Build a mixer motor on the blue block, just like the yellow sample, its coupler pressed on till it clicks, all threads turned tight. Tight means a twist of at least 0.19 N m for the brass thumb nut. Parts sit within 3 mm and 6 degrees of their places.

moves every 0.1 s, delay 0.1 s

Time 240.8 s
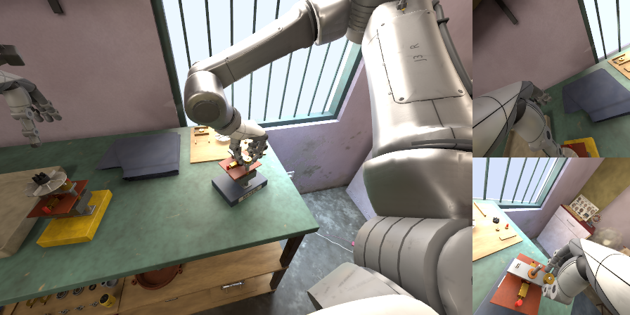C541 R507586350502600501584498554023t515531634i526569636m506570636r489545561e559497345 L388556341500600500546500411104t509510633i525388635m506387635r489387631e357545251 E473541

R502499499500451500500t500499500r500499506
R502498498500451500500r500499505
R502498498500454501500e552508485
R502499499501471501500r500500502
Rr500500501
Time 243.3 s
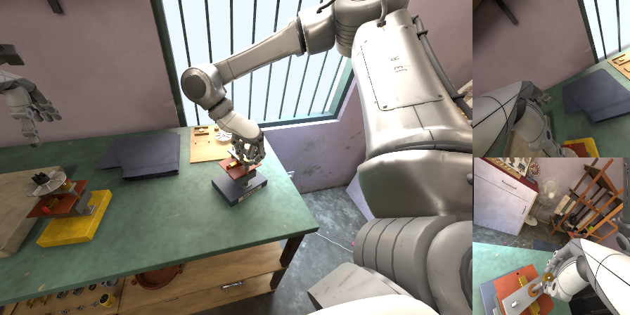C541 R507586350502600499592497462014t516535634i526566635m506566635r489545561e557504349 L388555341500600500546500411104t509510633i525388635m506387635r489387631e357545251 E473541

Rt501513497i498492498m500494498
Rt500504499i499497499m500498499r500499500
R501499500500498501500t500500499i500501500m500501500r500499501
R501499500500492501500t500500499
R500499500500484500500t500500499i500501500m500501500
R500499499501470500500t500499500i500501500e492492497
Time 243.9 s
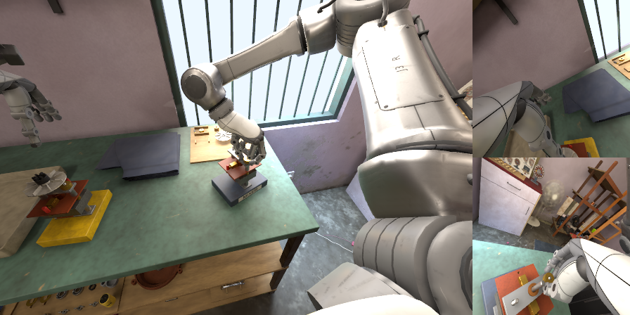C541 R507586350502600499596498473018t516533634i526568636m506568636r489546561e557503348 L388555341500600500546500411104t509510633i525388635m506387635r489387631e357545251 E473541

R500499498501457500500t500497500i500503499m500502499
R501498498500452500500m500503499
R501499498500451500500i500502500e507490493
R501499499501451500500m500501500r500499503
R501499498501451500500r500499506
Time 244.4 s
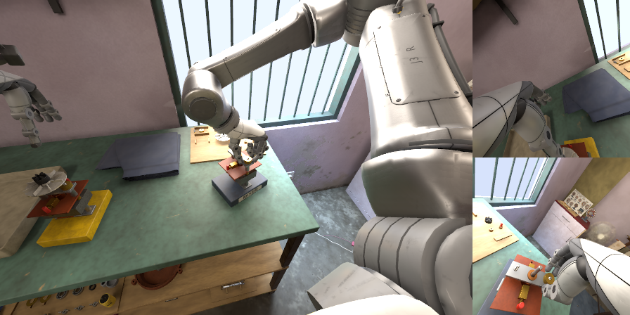C541 R507586350502600501584498555024t515531634i526571635m506571635r489545562e560498345 L388556341500600500546500411104t509510633i525388635m506387635r489387631e357545251 E473541

R502498498500451500500m501500500r500498507e530496491
R502499498500451500500r500499506
R502499499500452500500r500499504
R502499499501455501500e550509484
R502499499501471501500
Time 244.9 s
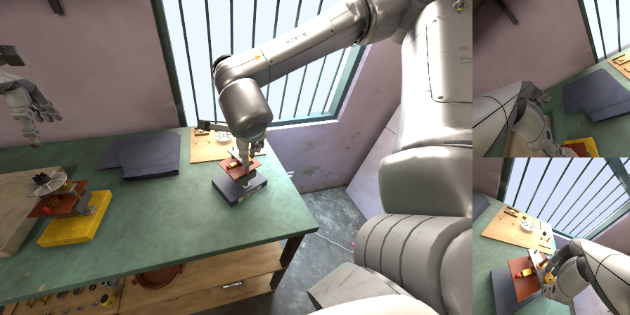C541 R507586350501600502510498599024t515531634i526571635m507571635r489543571e581498339 L388556342500600500546500411104t509510633i525388635m506387635r489387631e356545251 E473541

hold
hold
hold
hold
Rt500501500i500498500m500499500
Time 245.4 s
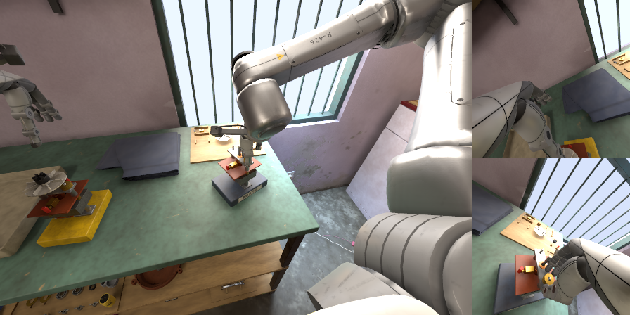C541 R508586350500600503501497600024t515531634i526571635m507571635r489543571e585499337 L388556342500600500546500411104t509510633i525388635m506387635r489387631e357545251 E473541

R501499499500503500500t501504500i500495500m500496500
R500499499500509500500i500495500
R499500499500516500500i500494500m500496501
R499500499500529500500t500498500i500499500m500496500
R499500499500542500500t500503499i499498499m500500499e454495514
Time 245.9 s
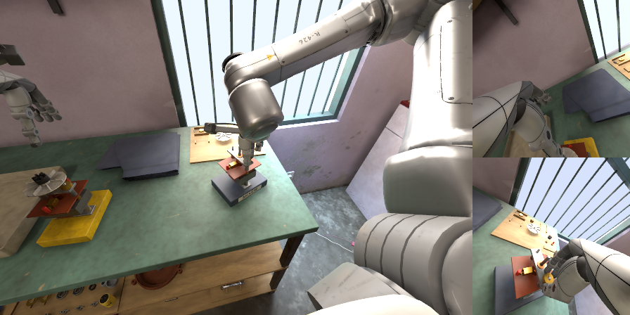C541 R507586350500600502526498597018t515532634i526566636m507566636r489543571e576498341 L388555342500600500546500411104t509510633i525388635m506387635r489387631e356545251 E473541

R499500499500548500500t501510497i499496498m500498498r500500498
R499499499500549500500t501516496i498492497m499494497r500500497e459502512
R500499500500550499500t501516496m499492497r500500497
R500499500500550499500t501515496i498492498r500500497
R501499500500550500500t501515496m500492497r500500497e483510508
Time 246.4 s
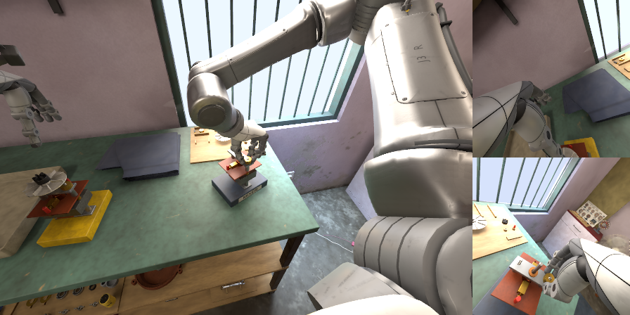C541 R507586350502600501592498540015t516535634i525565635m506566635r489543567e558499346 L388556341500600500546500411104t509510633i525388635m506387635r489387631e357545251 E473541

R501499500500549500500t501514496r500500497
R501499500499549500500t500515495i499491497r500501497
R500499500499546500500t500515495r500501497e502511505
R500499500500529500500t500515496r500501497
Rt500514495
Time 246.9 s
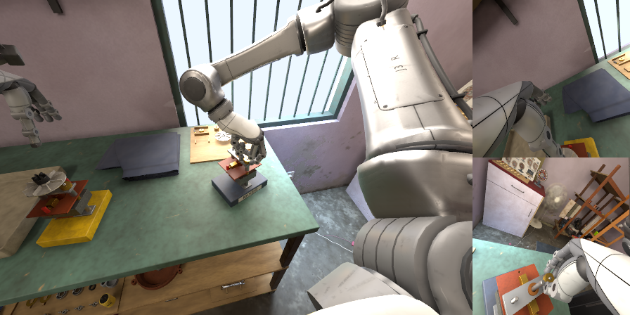C541 R507586350503600499593497463015t516535634i526565635m507567635r489544562e557503348 L388555341500600500546500411104t509510633i525388635m506387635r489387631e356545251 E473541

R500499499500501501500t500514495r500501498
Rt500514495
Rt500511497i499494498m500494498
Rt500504499i499498499m500498499r500500501
R500499499500498500500t500499500i500501500m500501500r500499501
R500499499500492500500
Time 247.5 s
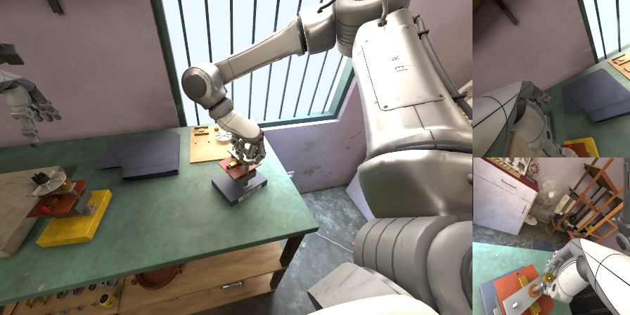C541 R507586350502600499592498462016t516534634i526566635m507567635r489545561e557504348 L388555341500600500546500411104t509510633i525388635m506387635r489387631e357545251 E473541

R500499499500484500500t500499500
R500499499500470500500t500499500i500501500m500501500
R501499498500458500500t500498500i500502500m500502500
R501499498501452500500e500489494
R501499498501451500500
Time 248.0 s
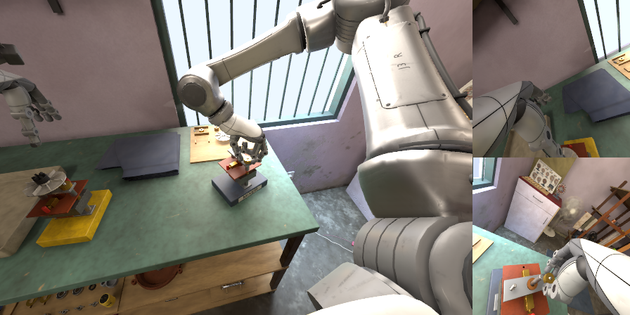C541 R507586350502600500599498512021t516532634i526568636m507570635r489544561e557500347 L388555341500600500546500411104t509510633i525388635m506387635r489387631e357545251 E473541

R501498498501451500500i500502500r500499504
R501499498500451500500i499502500r500499506e521493492
R501499498500451500500r500499506
R502499498500451500500r500500505
R502499499501451500500r500500504e548504487
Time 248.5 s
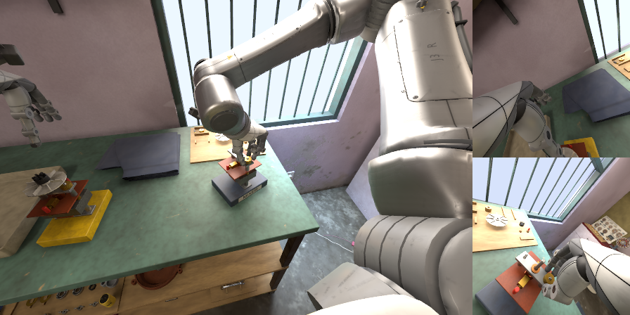C541 R507586350501600501551498586023t515531634i526571636m507570635r489543568e570498342 L388555341500600500546500411104t509510633i525388635m506387635r489387631e357545251 E473541

R502499499501454501500
R502498498500471501500
hold
hold
hold
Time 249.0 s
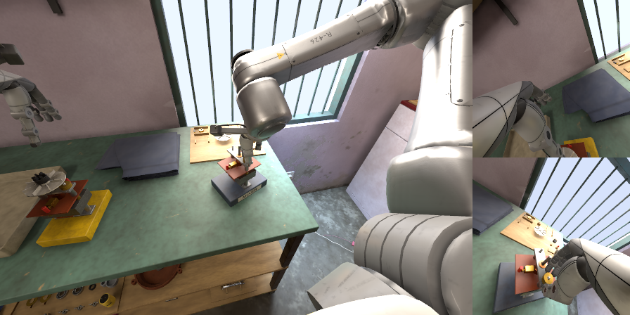C541 R507585350500600502501498600023t515531634i525571636m507570635r489543571e584500338 L388555342500600500546500411104t509510633i525388635m506387635r489387631e356545251 E473541

R500500499500501500500i500497500m500498500
R501500499500503500500t500503501i500494500m500495500
R501500499500508500500i500494500m500495500
R500499499500516500500t501504501i500495500m500495500
R499499499500530500500t500504499i500497499m500499499e462492511
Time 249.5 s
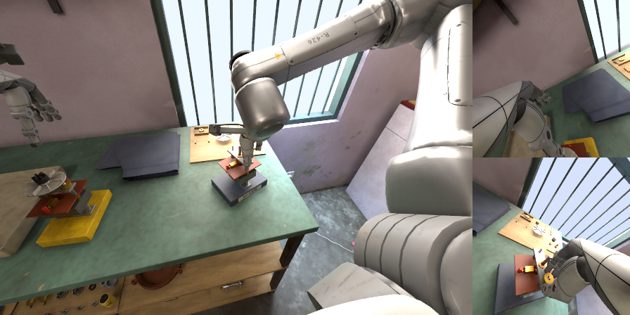C541 R507586350500600502509498600018t515532635i526567636m507566636r489543571e581499339 L388555342500600500546500411104t509510633i525388635m506387635r489387631e356545251 E473541

R499500499500542500500t501510497i499494498m500496498r500501498
R499500499501548500500t502516494i498492496m500493496r500500497
R499499500500549499500t501517494i498491497r500500497e458502512
R499499500500549499500t502518494i498490497m499491497r500500497
R499499500500550500500t502518494r500500497
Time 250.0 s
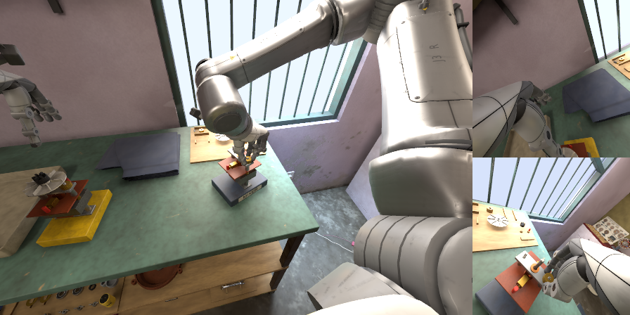C541 R508586349501600501571498570015t516534634i526565635m507565635r489544568e563498344 L388555342500600500546500411104t509510633i525388635m506387635r489387631e357545251 E473541

R500499501500550500500t501517495r500500497e484510508
R500499501500549500500t501517495i498489497r500501497
R500499501500549500500t501517495m500493497r500501497
R500499501500546500500t501517495r500501497
R500499501500529501500t501517494i498489496
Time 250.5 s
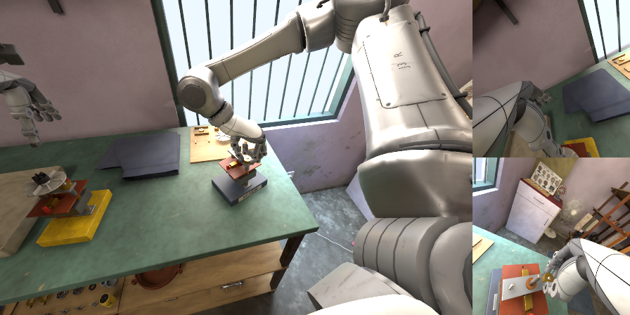C541 R507586350503600500599498487014t516535634i526565636m506565635r489545563e556503348 L388555341500600500546500411104t509510633i525388635m506387635r489387631e357545251 E473541

R500499501500511501500t501517494r500501498
Rt501517495m500492496
Rt501517494r499501499
R500499499500500500500t501517495
Rt501517495
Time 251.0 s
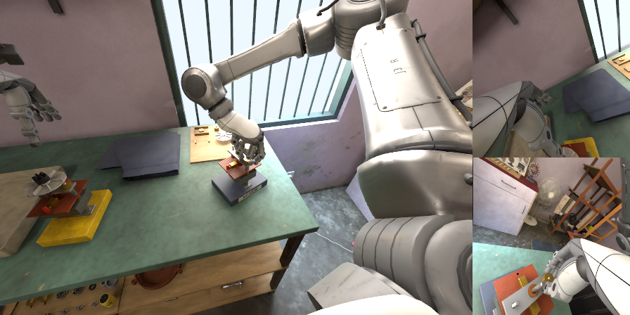C541 R507586350502600499592497462014t516535634i526565636m506565635r489546560e557505349 L388555342500600500546500411104t509510633i525388635m506387635r489387631e357545251 E473541

Rt501517495r500501500
Rt501517495m500492497
Rt501517494
Rt500517494
Rt500517495
Rt500517495
R501499499t500516495
R500499500t500508498i499495499m500496499
R500499501500499500500t500500499i500501500m500501500
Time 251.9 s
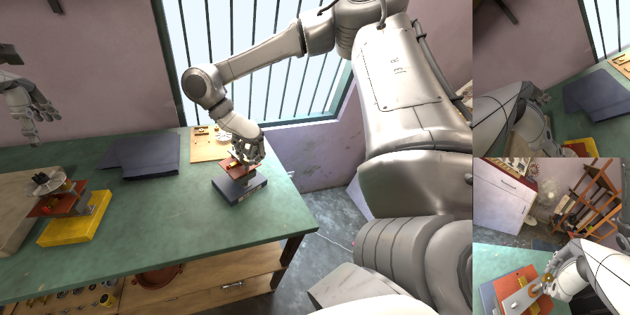C541 R507586350502600499592497462015t516534634i526565636m506565635r489547560e558505349 L388555341500600500546500411104t509510633i525388635m506387635r489387631e357545251 E473541

R500499501500495501500t500499500
R500499500500488501500
R500499500500475500500t500499500i500500499m500500499
R500500499501462500500t500498500i500501500m500501500
R500499498501454500500t499497500i500504500m500503500e497490495
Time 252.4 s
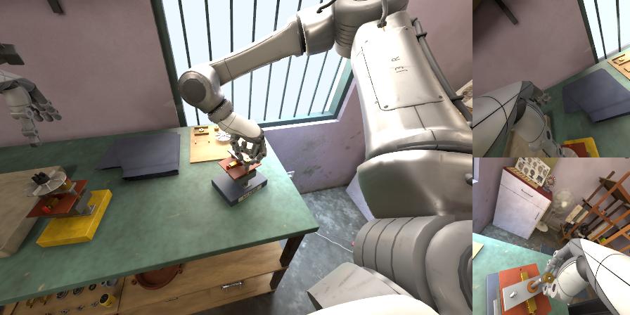C541 R507586350502600499599498488019t516533634i526567636m506568636r489547560e557504349 L388555341500600500546500411104t509510633i525388635m506387635r489387631e357545251 E473541

R501499498500451500500i500503500m500503499
R501499498500450500500t500499500
R502499498501451500500i500501500m500501500r500499502e518492492
R502499498501451500500r500498505
R501498498501451500500r500499506
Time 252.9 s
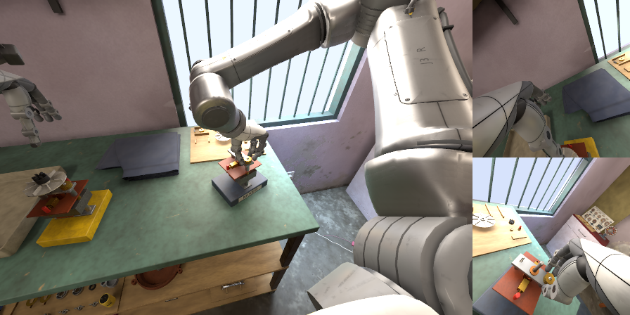C541 R507586350501600501564498577025t515530634i526571636m506571635r489546563e565499344 L388555341500600500546500411104t509510633i525388635m506387635r489387631e357545251 E473541

R502499499500451500500m501499500r500499506e544501487
R502499499500452500500i500499500r501499505
R502499499500464501500r501498504
R502499499500483501500
hold
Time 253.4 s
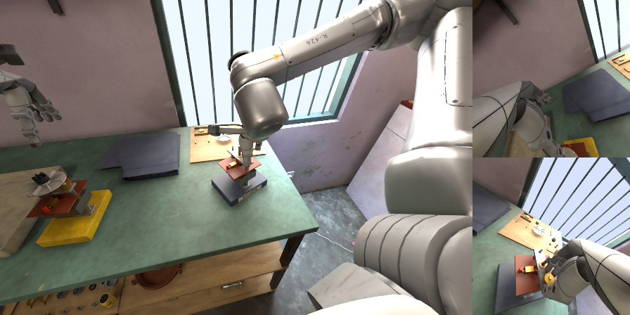C541 R507586350500600502500498600024t515530634i526570636m507570635r490543570e585501338 L388555342500600500546500411104t509510633i525388635m506387635r489387631e356545251 E473541

hold
Ri500498499r500500501
R501499498500502500500t501503500i500495499m500496500
R501499498500503500500t501504500i500494500m500495500
R500500499500508500500t501504500m500495500
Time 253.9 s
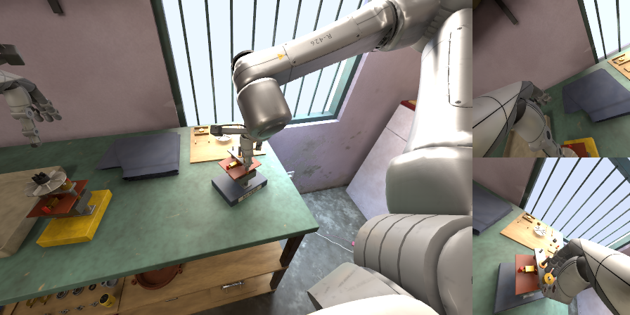C541 R508586350500600502503498600019t516532634i526567635m507567635r490543571e585501338 L388555342500600500546500411104t509510633i525388635m506387635r489387631e356545251 E473541

R499500499500516500500t500501500i499500500m500499500
R499500499500530500500t500507498i499497498m500498498r500500499e463493512
R499500499500542500500t501514496i498494497m499495497r500500497
R499499500501548499500t501517495i499492498m499492497
R499499500500549499500t501515495i499493498r500500497e458502512
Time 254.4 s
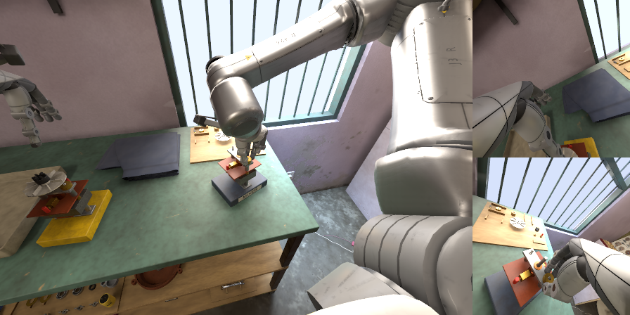C541 R507586350501600502558498582015t516534634i525566635m506566635r490543569e567499344 L388555342500600500546500411104t509510633i525388635m506387635r489387631e357545251 E473541

R499499500500549500500t501516495i499492497r500500497
R500499500500549500500t501516495i498491497m500492497r500500497
R500499501500550500500t501516495r500500497e479501503
R500499501500550500500t501516495r500500497
R500499501500549500500t501516495m500493497r500501497e494505503
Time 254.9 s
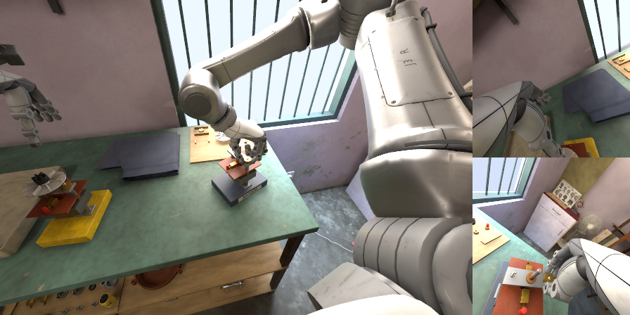C541 R507586350502600501599498514015t516534634i525566635m507565635r490543565e557500347 L388555341500600500546500411104t509510633i525388635m506387635r489387631e357545251 E473541

R500499501500546500500t500515495r500501497
R500499501500529500500t500515495i499491497
R500499501500511501500t500515495r499501498
Rt500515495m500492496
Rt500515495r500502499
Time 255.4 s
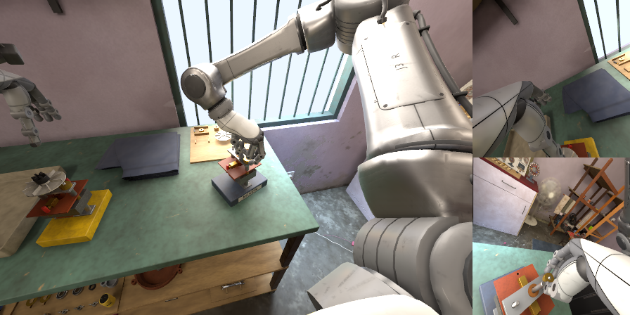C541 R507586350502600500592498462015t516535634i526566635m507566635r489545561e556502348 L388555341500600500546500411104t509510633i525388635m506387635r489387631e357545251 E473541

R500499499500500500500t500515495
Rt500515496r500501500
Rt500515495m499492497
Rt500515495
Rt500515495
Rt500515495
Rt500515495
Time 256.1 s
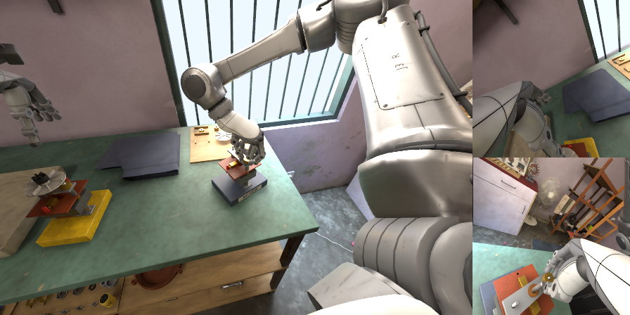C541 R507586350502600499592498462015t516535634i526566635m506566635r489546560e556502348 L388555341500600500546500411104t509510633i525388635m506387635r489387631e357545251 E473541

Rt499515495
Rt499514496
Rt500507498i499496499m500496499
R500499500500499500500t500499500i500501500m500500501
R500499501500495500500m500501500
R500499500500488500500
R501499500500475501500t500499500i500501500m500500499
R501499499500462501500t500498500m500501499
R501499498501454500500t500498500i500502500m500502499e498490494
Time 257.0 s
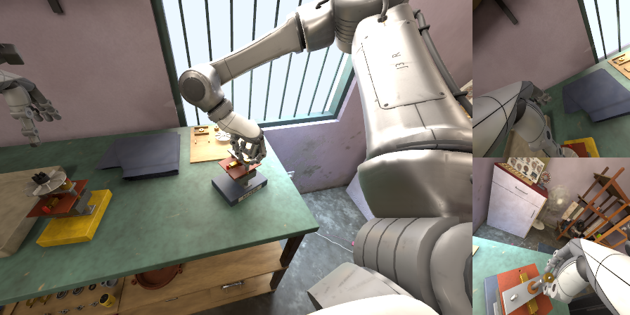C541 R507586350502600499598498481018t516534634i526568636m506568636r489546560e556502348 L388555341500600500546500411104t509510633i525388635m506387635r489387631e357545251 E473541

R500499498501451499500t500498500
R500499498501451499500t500499500r500499501
R501499498500451500500i500501500r500498505e518491492
R502499498500451500500i499501500r500499506
R502498498500451500500r500499506
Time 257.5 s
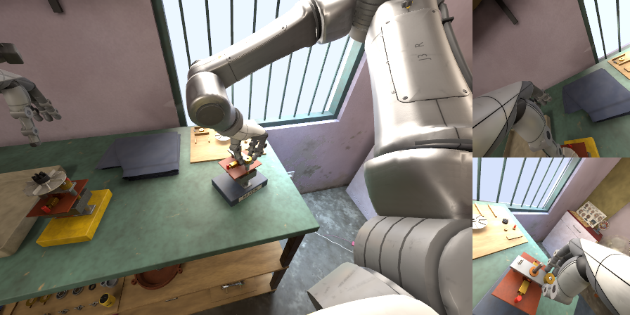C541 R507586350502600501571498570023t515531634i526570636m506570635r489545564e564496343 L388555341500600500546500411104t509510633i525388635m506387635r489387631e357545251 E473541

R502499499500452501500r500499506
R502499499500452501500e553507485
R502499499501464501500
R502499498501483501500r500500501
hold
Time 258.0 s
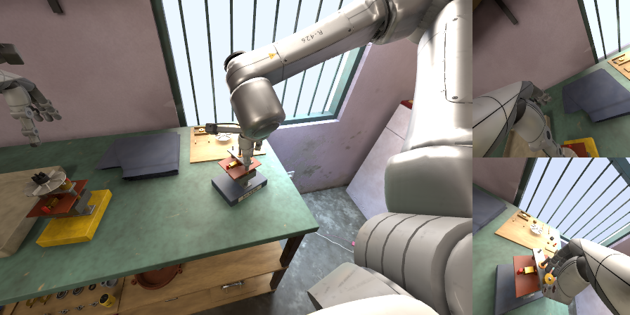C541 R507585350501600502505498600023t515531634i525571636m506570635r489544571e582498338 L388555342500600500546500411104t509510633i525388635m506387635r489387631e356545251 E473541

hold
Rt500499501i500499500m500501501
R501499499500501500500t500503501i500495500m500497501
R501499499500503500500t501504500i500494500m500496500
R500499499500508500500t501506500i500494500m500494500
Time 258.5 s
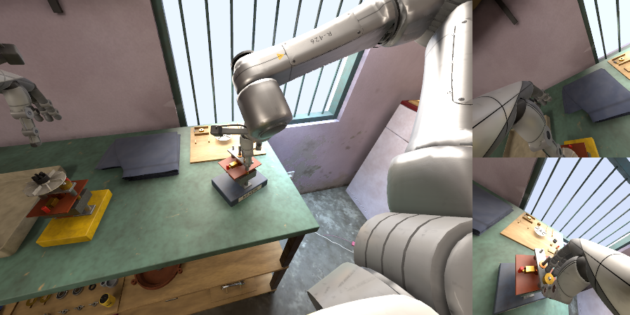C541 R508585350500600503502497600021t515532635i525568636m506569636r489544571e584498337 L388555342500600500546500411104t509510633i525388635m506387635r489387631e356545251 E473541

R499500499500516500500t500503499i500499499m500499499
R499500499500530500500t501509497i499496498m500498498r500500499
R499500500500542500500t502516495i499493497m500495497r500500497e453494514
R499499500500548500500t502519494i499491497m500493497
R499499500500549499500t502518495m500494498r500500497
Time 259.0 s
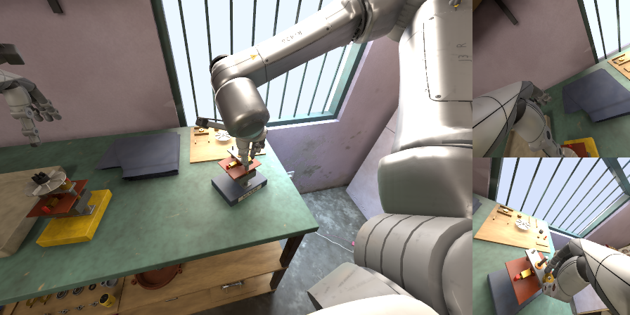C541 R507586350500600502542498591016t516534634i526566635m506566634r489544570e571496341 L388555342500600500546500411104t509510633i525388635m506387635r489387631e356545251 E473541

R499499500500550499500t501518495r500500497e466505510
R500499501500550500500t501517495r500500497
R500499501500550500500t501517495r500501497
R500499501500549500500t501517494m500493497r500501497e490511508
R500499501500549500500t501517494r500501497
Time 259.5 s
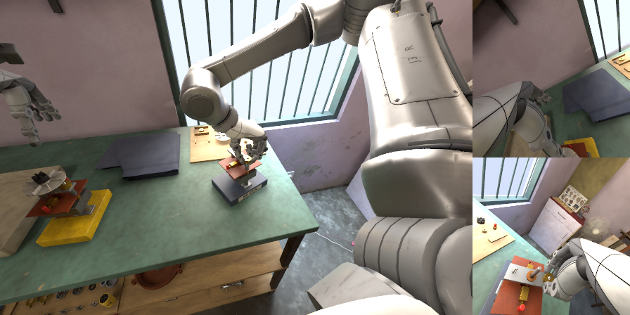C541 R507585350502600501597498523015t516535634i526565635m507566635r489544565e556499346 L388555342500600500546500411104t509510633i525388635m506387635r489387631e357545251 E473541

R501499501500546500500t501516494r500501497
R501499502500530500500t502518494
R501500503500512500500t501517495r500501498
Rt501516495r500501499
Rt501515495
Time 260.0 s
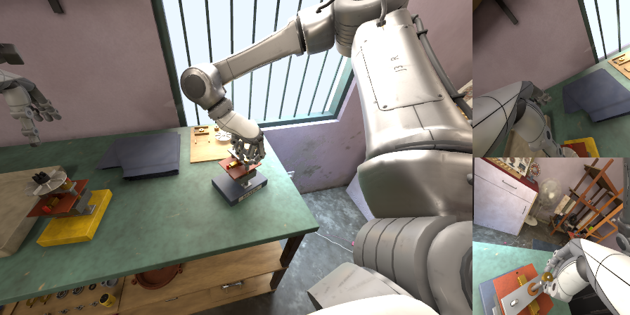C541 R507586350502600499592497462014t516536634i527567636m507565634r489546560e557504349 L388555342500600500546500411104t509510633i525388635m506387635r489387631e357545251 E473541

R501500499t501515495
Rt501515495
R501499500t501515495
Rt501515495
R501499499t501515495
Rt501516495
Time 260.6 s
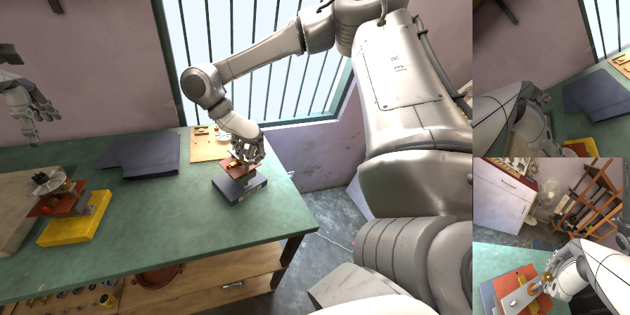C541 R507585349502600499592498462014t516536634i527567636m507565634r489546560e557504349 L388555341500600500546500411104t509510633i525388635m506387635r489387631e357545251 E473541

Rt501516495
Rt501516495
Rt501515495
R501499500t500507498i499496499m500498499
R502499502500499500500t500499500i500501500m500501500
R502499503500495500500
R501500502500488500500i500501500
R501500500500476500500t500500499i500501500m500500499
R501500499500462500500t500499500i500502500m500501500
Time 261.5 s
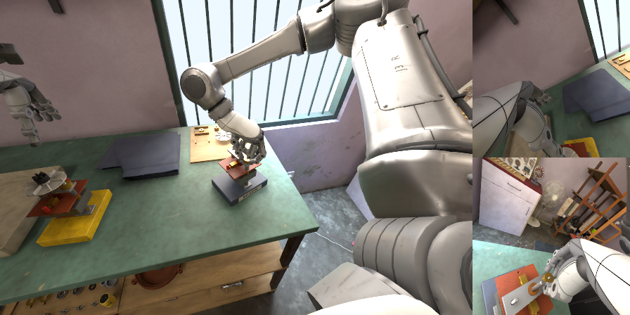C541 R507585350502600499595498470018t516534634i527568636m507567634r489546560e557503349 L388555341500600500546500411104t509510633i525388635m506387635r489387631e357545251 E473541

R500499499501453500500t500498500i500502500m500502500e498489494
R500499498501451500500i500502500
R501499498500451500500
R501499498500451500500e519492493
R502499499500451500500m500499500
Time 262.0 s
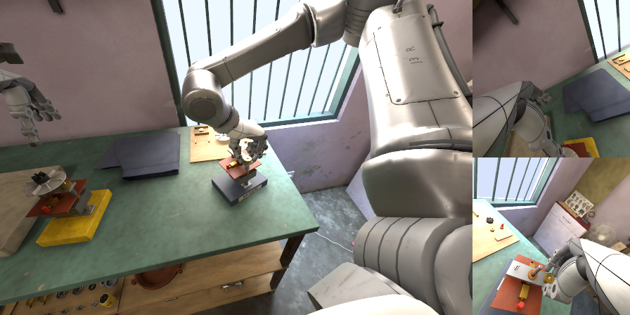C541 R507585350502600501588498548022t516532634i527571636m506569634r489546560e559499346 L388555341500600500546500411104t509510633i525388635m506387635r489387631e357544251 E473541

R502498498501451500500r500499504
R502499498501451501500i499500500m500500501r500499506e544502487
R502499498500452501500r500498505
R502499499500464500500m500501500
R502499499500483500500r500499502
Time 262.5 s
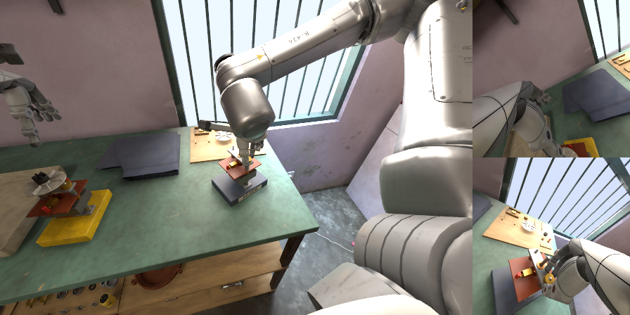C541 R507586350501600502509498600022t515532634i526571636m507569635r489545566e583499338 L388555342500600500546500411104t509510633i525388635m506387635r489387631e356545251 E473541

R500499499500496501500t500499500r500499502
hold
Rr500500501
hold
hold
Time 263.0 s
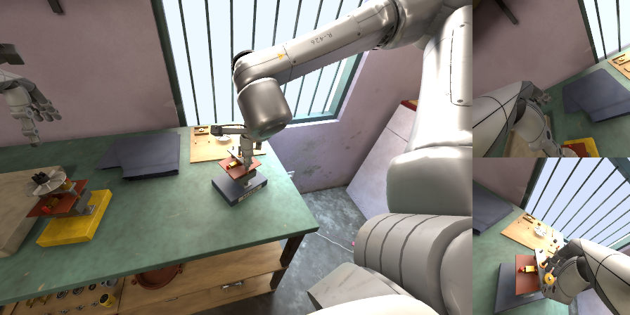C541 R507585350500600502501498600024t515531634i526571636m507570635r489544568e585500338 L388555342500600500546500411104t509510633i525388635m506387635r489387631e357545251 E473541

R500499499500502500500t500501501i500498500m500500501r500500503
R500500499500505500500t501504501i500494500m500496501
R500500499500509500500t501505500
R500499499500516500500t501506500i500494500m500495500
R500499499500530500500t501506498i499498499m500499499e461492510
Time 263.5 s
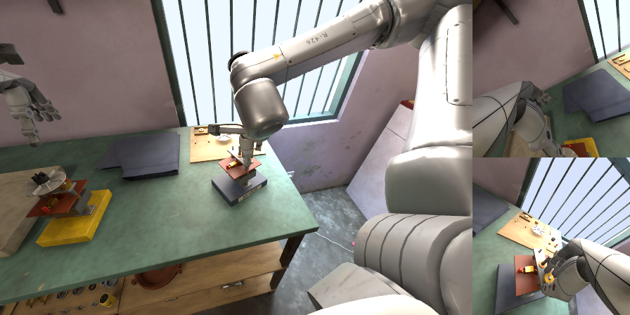C541 R507586350500600502511498599018t516533635i526567636m507567636r489544571e580499340 L388555342500600500546500411104t509510633i525388635m506387635r489387631e356545251 E473541

R499500499500542500500t501512496i499495498m500496497r500500498
R498500499500548499500t502518494i498493497m500494496r500500497
R499499500500549499500t502518494i498492497m500493497r500500497
R499499501500549500500t501517495i498491497r500500497e467505509
R500499501500550500500t501517495r500500497
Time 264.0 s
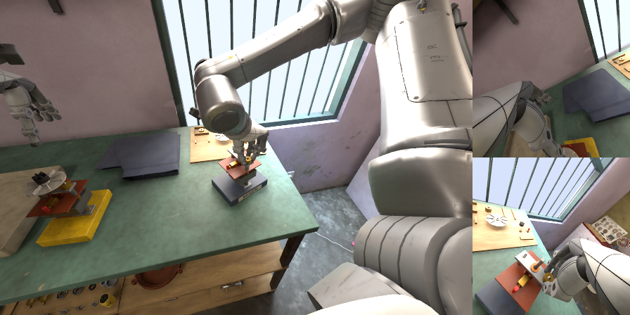C541 R507586349501600501578498562015t516535634i525566635m507566635r489544568e560498345 L388555342500600500546500411104t509510633i525388635m506387635r489387631e357545251 E473541

R500499501500550500500t501517494r500500497
R500499501500550500500t501517494r500501497
R500499501500549500500t501517494r500501497e497511507
R501499501500546500500t501516495r500501497
R501499502500530500500t502519494r500501497
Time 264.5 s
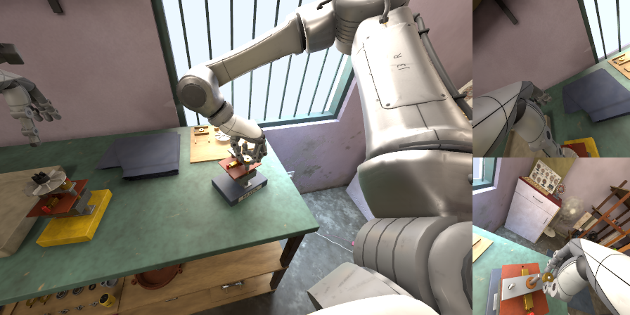C541 R507586349502600500599498486016t516534634i526567636m507566635r489545563e556503348 L388555341500600500546500411104t509510633i525388635m506387635r489387631e357545251 E473541

Rt502519494
Rt502519494r500501499
R503500505501502500500t502519494r500501499
Rt502519494
Rt501516495m500497499
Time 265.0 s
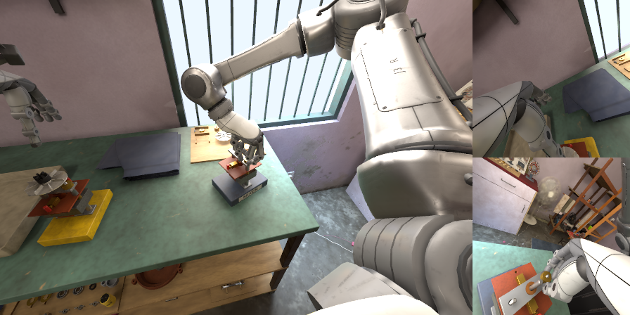C541 R507586349502600498592498461013t516536634i526569636m506562633r489546560e558505350 L388555342500600500546500411104t509510633i525388635m506387635r489387631e357545252 E473541

R501500500500500500500t501516495
Rt501516495
Rt501515495
Rt501515495
Rt501515495
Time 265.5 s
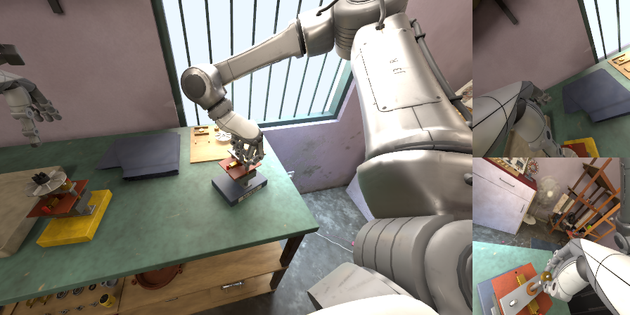C541 R507586349502600498592498461013t516536634i526569636m506562633r489546560e557505349 L388555342500600500546500411104t509510633i525388635m506387635r489387631e357545251 E473541

Rt501515495
Rt501515495
Rt501515495
Rt501515495
Rt501515495
Rt501515496i498489497
R503500502t500507498i499495498m500498499
R504500503501499500500t500500499i500501500m500501500
R504500503501494500500t500500499
R503500503501488500500t500500499i500501500
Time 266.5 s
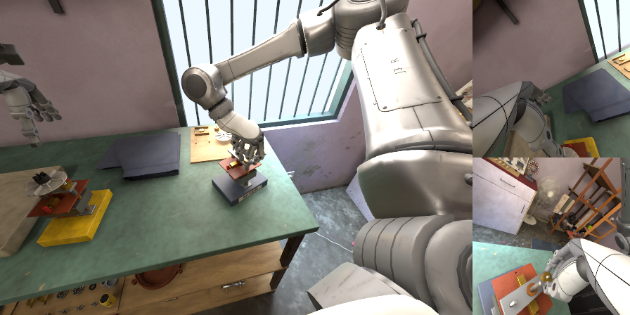C541 R507586349502600499592498462015t516534634i526570636m506562633r489546560e558505350 L388555342500600500546500411104t509510633i525388635m506387635r489387631e357545251 E473541

R502500502501476500500i500501500m500501500
R502500502501463500500t500499500i500502500m500501500
R501500501500455500500t500499500i500503500m500503500e498490495
R501500500500453500500t500499500m501502500
R501499499500453500500
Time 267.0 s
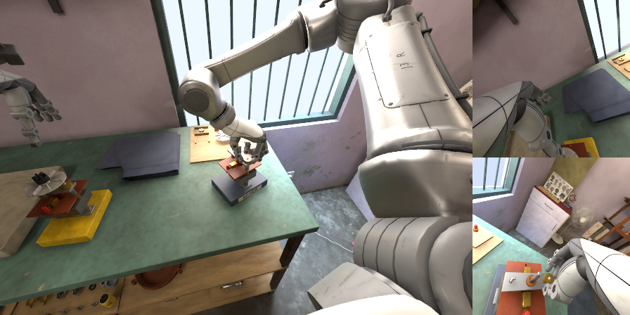C541 R507586350502600500598498520022t516532634i526572636m506567634r489546560e557502348 L388555342500600500546500411104t509510633i525388635m506387635r489387631e357545251 E473541

R502499498501453500500e517492493
R501499498501453501500
R501499498500453500500
R502499499500453500500e540500489
R502499500501453501500m500499500
